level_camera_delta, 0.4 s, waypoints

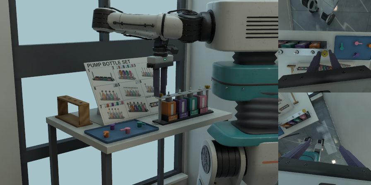R 575 45 1566, 0 100 0, 99 0 12, 128. L 91 327 1530, 0 100 0, -66 0 -75, 35. Base. Camera 465, 0 21 98, 100 0 0

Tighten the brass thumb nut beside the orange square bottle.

R500500500 L500500500500395500500
